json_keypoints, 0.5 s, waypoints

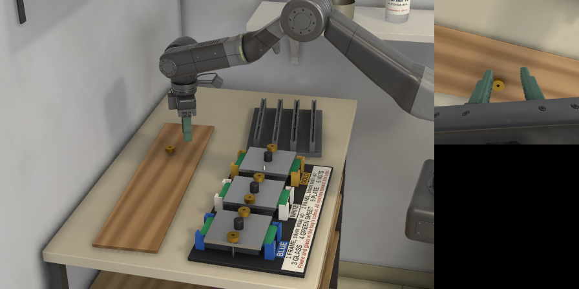R 777 -24 76, -1 0 -100, -50 86 0, 42. Base. Camera 17 1526 948, 35 -81 -47, -92 -39 -2
{"arm": {"points": [778.3, -24.2, 195.7, 793.0, -51.0, 75.6, 762.0, 2.5, 75.8]}, "base": [0.0, 0.0, 0.000]}

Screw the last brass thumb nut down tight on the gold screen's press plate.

{"arm": {"points": [827.8, -19.5, 189.8, 847.9, -43.2, 69.8, 808.5, 4.4, 69.7]}}
